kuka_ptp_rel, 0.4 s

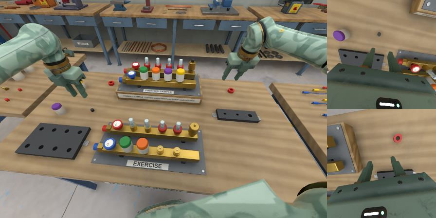R joints 98 63 -93 80 -123 95 2, 549 -454 1021, 18 -3 -98, -22 -97 -1, 51. L joints 91 31 -79 67 121 -117 -129, 593 235 1024, 1 1 -100, -40 -92 -1, 37. Torso joints 350. Base. Head -14 50. Camera 137 -19 1382, 62 -15 -77, -24 -97 0

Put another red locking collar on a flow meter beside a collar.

R: PTP_REL {A1 -8.14, A2 -4.95, A3 2.01, A4 -19.02, A5 3.65, A6 -10.57, A7 -2.05}
L: PTP_REL {A1 0.00, A2 0.06, A3 0.00, A4 0.08, A5 0.01, A6 0.01, A7 0.02}
